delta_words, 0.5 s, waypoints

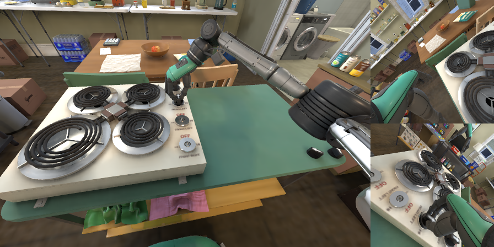R -15 297 414, 0 100 3, -97 1 -24, 8, tips 15 34 124, 24 58 125, 7 56 125, -10 43 56, -22 41 51. L -444 169 253, 0 100 0, 17 0 -99, 96, tips 15 12 123, 21 -106 124, 4 -106 125, -13 -107 122, -28 -104 102. Base. Head -10 33. Camera 1193, 3 73 68, 100 -4 0

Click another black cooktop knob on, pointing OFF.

R down 17 tipaway 0 close 8t500515495i499494498m499492496r500499500l500500500 L right 0 tipaway 0 B500500500
